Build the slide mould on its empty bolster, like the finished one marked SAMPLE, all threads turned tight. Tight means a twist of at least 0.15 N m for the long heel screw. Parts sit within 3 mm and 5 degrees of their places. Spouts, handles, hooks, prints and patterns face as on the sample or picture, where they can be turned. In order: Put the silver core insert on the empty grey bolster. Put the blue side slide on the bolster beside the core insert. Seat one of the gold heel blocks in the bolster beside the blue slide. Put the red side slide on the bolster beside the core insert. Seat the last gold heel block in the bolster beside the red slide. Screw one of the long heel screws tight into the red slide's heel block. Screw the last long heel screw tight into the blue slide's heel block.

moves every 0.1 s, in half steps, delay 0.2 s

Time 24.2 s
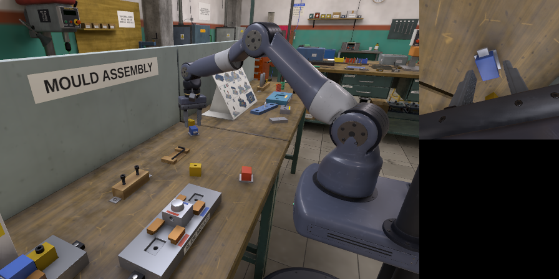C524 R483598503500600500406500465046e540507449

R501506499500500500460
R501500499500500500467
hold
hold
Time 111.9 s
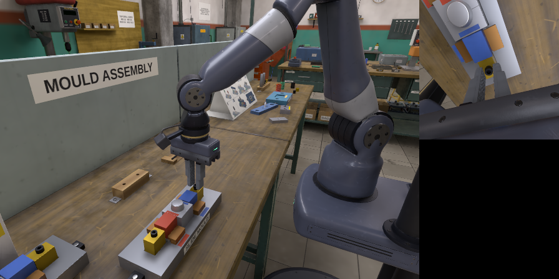C524 R491591379500600500411500545015e555476390

R501500501500426500500
R501500501500478500492
R501500501500542500500
R500498500499592501500
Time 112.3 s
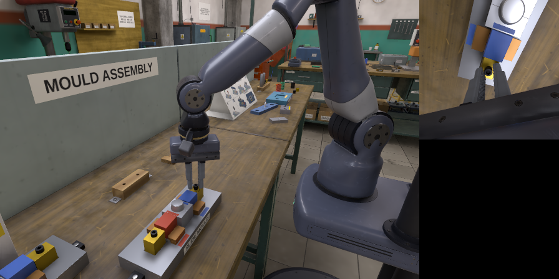C524 R491591379500600500402500482016e554476389

R500498500499616501500
R499498501500622500500
R499498501501622501500
R499498501501622501500
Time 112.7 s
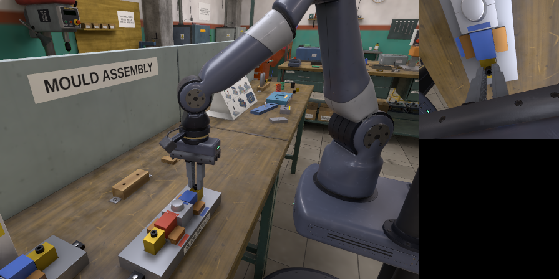C524 R492591379500600500411500546011e554476390

R499500501501622501500
R499500501500620500500
R499500501500620503500
R499500501501620501500
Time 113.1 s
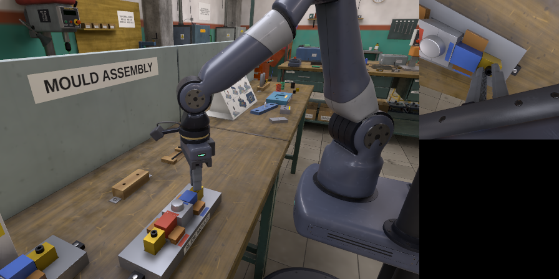C524 R492591379500600500480500598011e554476389

R499500501500620500500
R499500501500620500500
R499500501501618501500
R499500501501618501500
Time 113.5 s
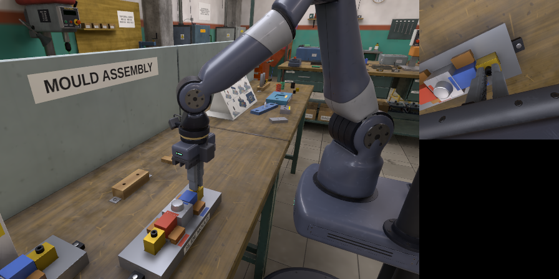C524 R492591379501600500564500577011e554476389

R499500501501620501500
R500500503501620501500
R500500503501620501500
R500500503501622501500
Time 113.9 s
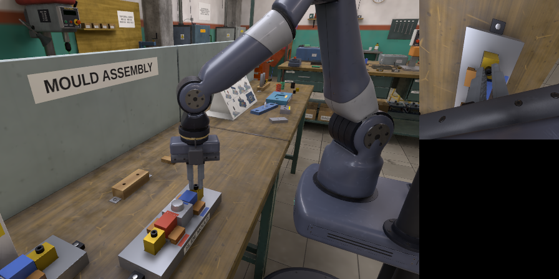C524 R492591379500600500600500501011e554476389

R500500503501618501500
R500500503500610500500
R500500503500570500500
R500498503501524501500
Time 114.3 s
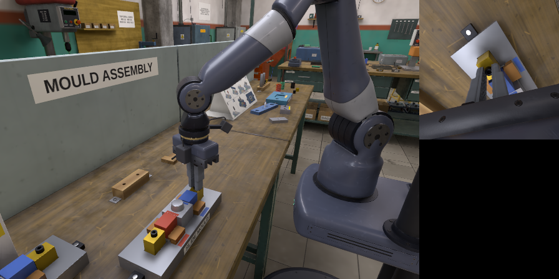C524 R491591379500600500564500423011e554476389

R500498503501504501500
hold
R500498503500492500510
R500496503500450500505
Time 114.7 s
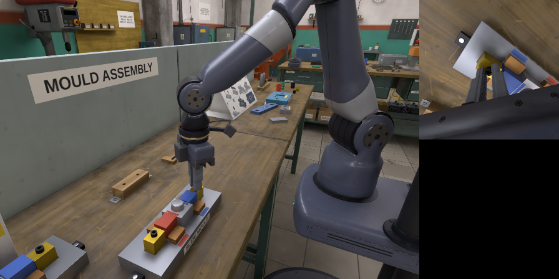C524 R491591379500600500546500411011e554476389

R501494501500406500500
R503494500499386501500
R503496500499384501500
R501498501500382500500
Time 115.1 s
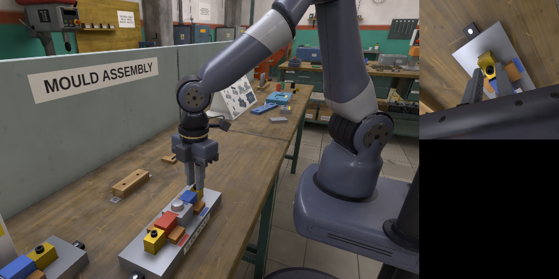C524 R491591379500600500581500441021e554476390

R501498501500382500500
R501500501500382500500
R501500501499382501500
R501498501500382500500
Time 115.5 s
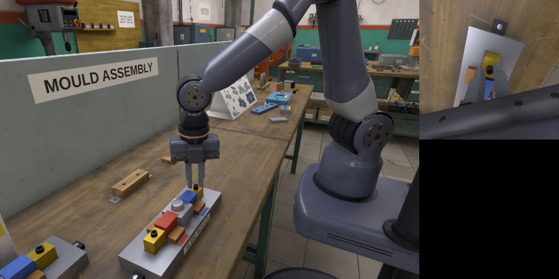C524 R491590379500600500597500525016e555476389

R501498501500380500500
R501498501500380500500
R503500503499382499500
R501500501499382499500
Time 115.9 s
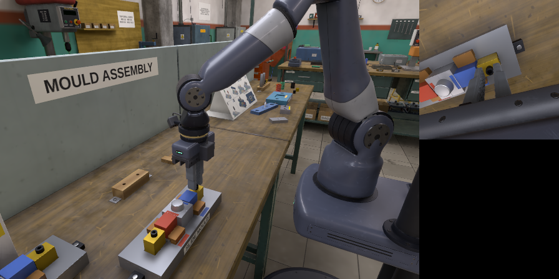C524 R491590379500600500542500591016e555476389

R501500501500380500500
R501498501499380501500
R503498500499382501500
R501500501500384500500
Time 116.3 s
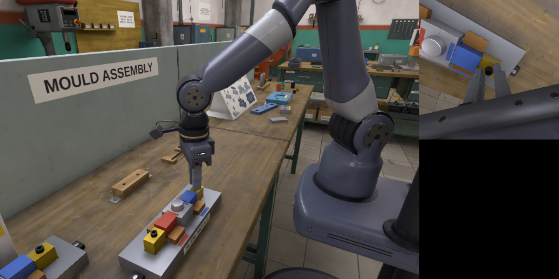C524 R491591379500600500456500590016e554476390

R501502501500380500500
R501504501500382500500
R501504501500388500500
R501502501500428500500
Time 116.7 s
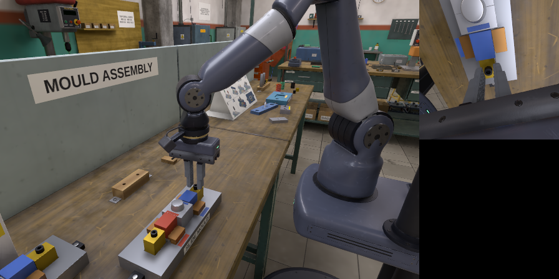C524 R491591379500600500403500524016e554476390

R501500501499478501491
R503498503500542500500
R500498500501592501500
R500498500501614501500
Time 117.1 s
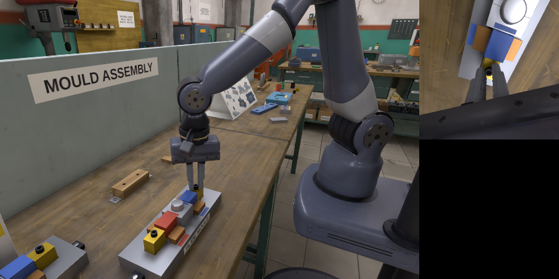C524 R492592379500600500401500487012e554476389

R500498500500620500500
R499498501499620501500
R499498501499620501500
R499498501500620500500
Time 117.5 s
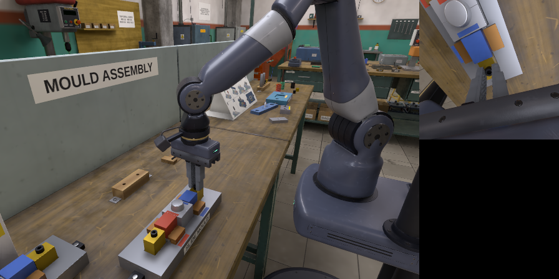C524 R492592379500600500424500565012e554476389

R499498501501620501500
R499498501501618501500
R499498501501620501500
R499498501500620500500
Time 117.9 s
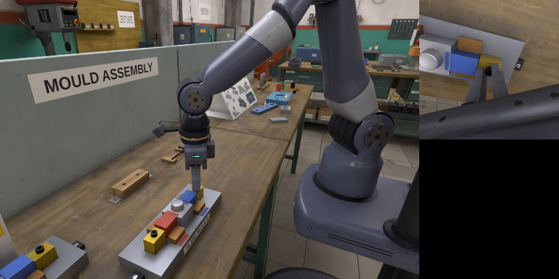C524 R492592379500600500502500600012e554476389

R499498501501620501500
R499498501501618501500
R499498501500620503500
R500498503500618503500
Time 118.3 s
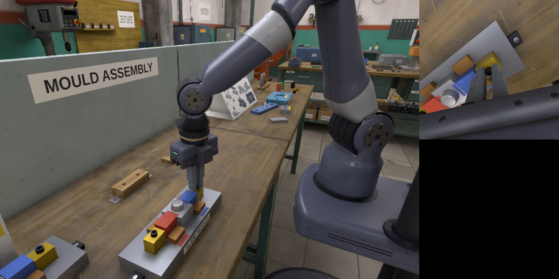C524 R492592379500600500579500561012e554476389

R500498503501620501500
R500498503500620500500
R500498503500620500500
R500498503500618500500
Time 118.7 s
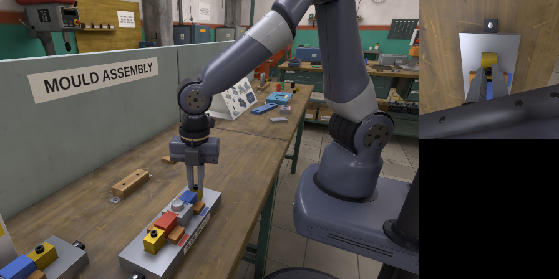C524 R492592379500600500597500478012e554476389

R500498503501612501500
R500498503501570501500
R500498503500526500500
hold
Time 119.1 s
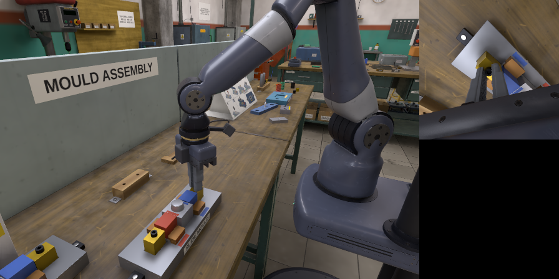C524 R491592379500600500551500414012e554476389

hold
R500494503500450500510
R500492503500402500504
R501490501500382500500
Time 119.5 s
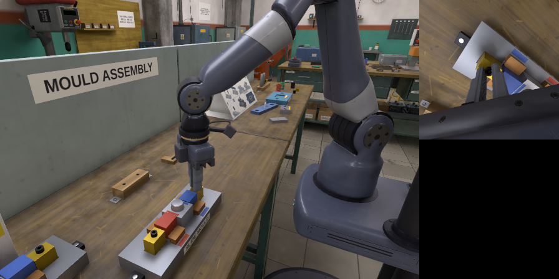C524 R491592379500600500550500413012e554476389

R503494500500382500500
R503496500499382501500
R501498501499380501500
R503500503500380500500
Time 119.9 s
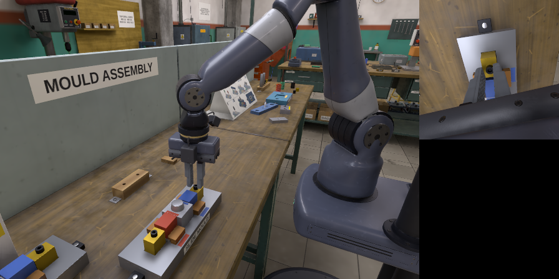C524 R491590379500600500598500481016e555476389

R501500501500382500500
R503500500500382500500
R501498501500382500500
R501498501500380500500
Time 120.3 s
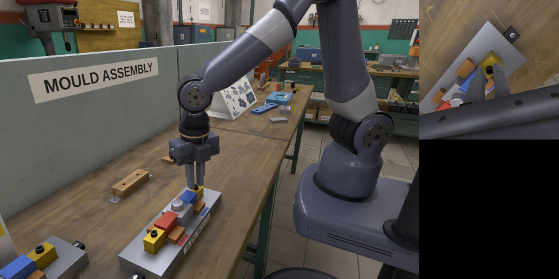C524 R491590379499600500577500564016e555476390

R501498501500380500500
R501500501500382500500
R501500501500382500500
R501498501500384500500
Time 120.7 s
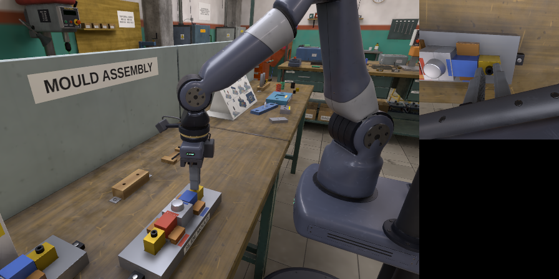C524 R491590379499600500499500600016e555476390

R501498501500382500500
R501500501500380500500
R501504501500382500500
R501506501500382500500
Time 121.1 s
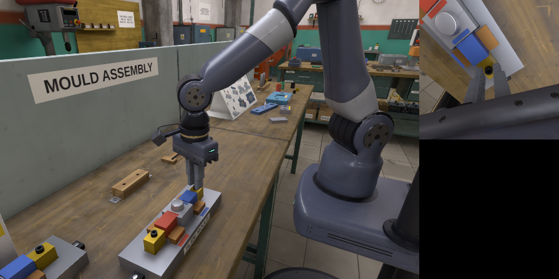C524 R491590379499600500422500563016e555476390

R504504501500390500500
R504502501500428500500
R501500501500478500492
R500498500500542500500
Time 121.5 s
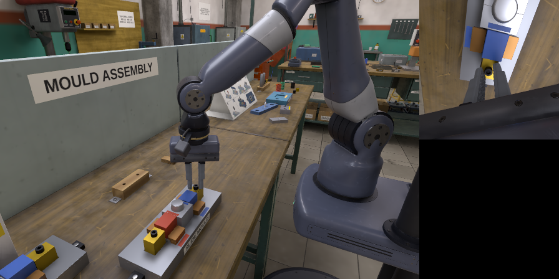C524 R491591379500600500401500487016e554476389

R500498500500592500500
R499498501500616500500
R499498501500622500500
R499498501501620501500
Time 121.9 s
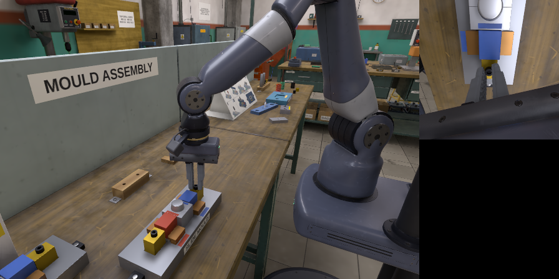C524 R492592379500600500403500525012e554476389

R499498501501622501500
R499498501500622503500
R499498501500620503500
R499498501500622500500
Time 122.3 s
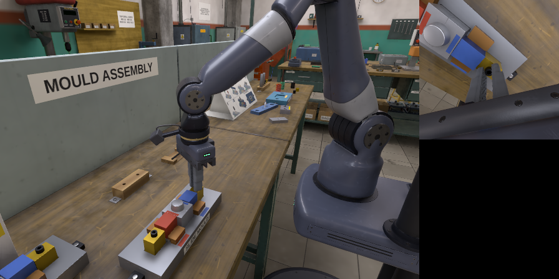C524 R492592379500600500458500591012e554476389

R499498501500622500500
R499498501501620501500
R499498501501620501500
R499498501501620501500
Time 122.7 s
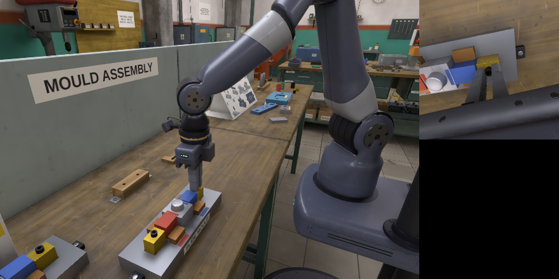C524 R492592379501600500545500589012e554476389

R499498501500622503500
R499498501500622503500
R499498501500620500500
R499498501500620500500
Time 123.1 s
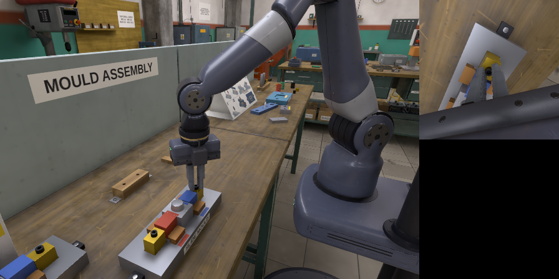C524 R492592379500600500597500523012e554476389

R499498501501620501500
R499498501501622501500
R499498501501612501500
R499498501501572501500
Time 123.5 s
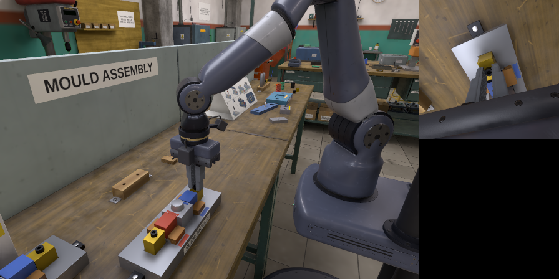C524 R492592379500600500579500439012e554476389

hold
hold
R499498501499500501500
hold
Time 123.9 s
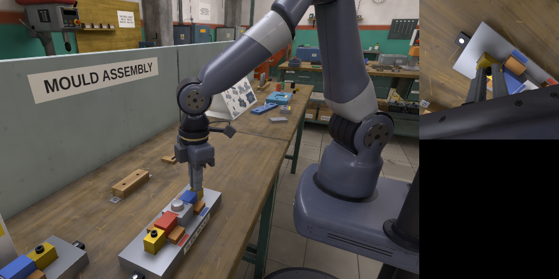C524 R492592379501600500547500412012e554476389

hold
R499494501499452501510
R499492501499402501504
R501492501500382500500
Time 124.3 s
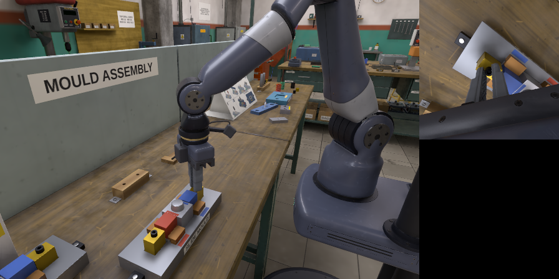C524 R491592379500600500550500413013e554476389

R504492501500382500500
R503496500499382501500
R501498501499382501500
R501500501500380500500
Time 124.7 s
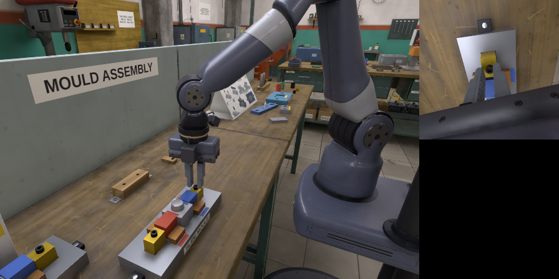C524 R491590379500600500598500481016e555476389

R501498501500382500500
R501498501500384500500
R501498501500382500500
R501500501500382500500
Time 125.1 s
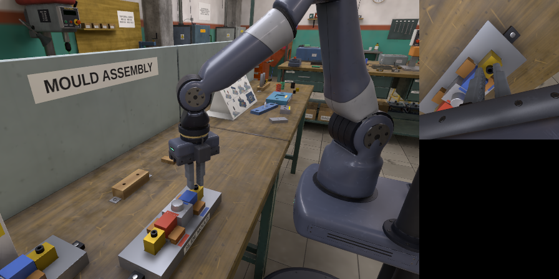C524 R491590379500600500577500564016e555476389

R501500501500380500500
R503500503500380500500
R503498503499382499500
R501498501499382499500
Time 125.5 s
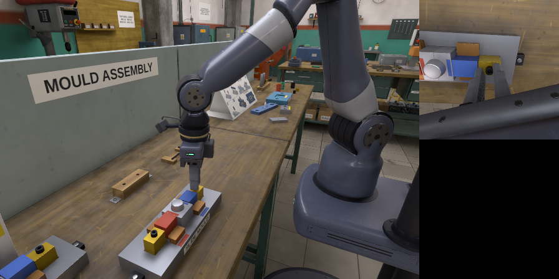C524 R491590379499600500499500600016e555476389

R501500501500384500500
R503502500499382501500
R503504500499382501500
R501506501500382500500
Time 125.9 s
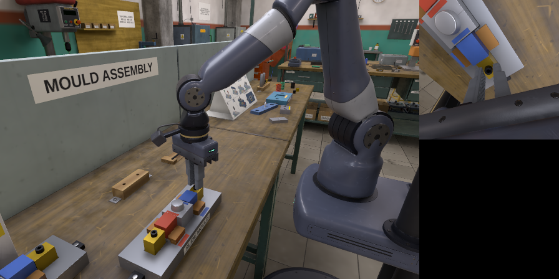C524 R491591379500600500422500563016e555476390

R501504501500390500500
R501502501500428500500
R501500501500478500492
R501498501500542500500
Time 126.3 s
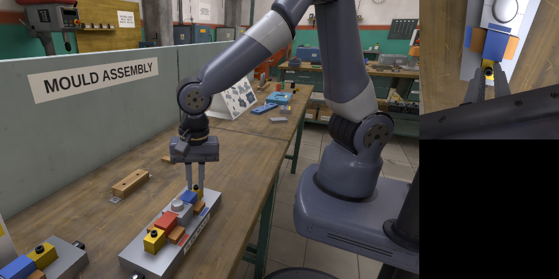C524 R491592379500600500401500486016e554476389

R500498500500592503500
R499498501501616501500
R499498501500618500500
R499498501500620500500
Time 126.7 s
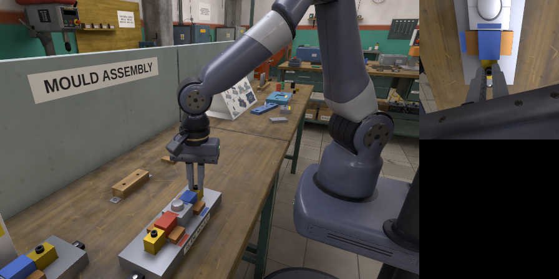C524 R492592379500600500403500525012e554476389

R499498501500620500500
R499498501501620501500
R499498501501620501500
R499498501500618503500
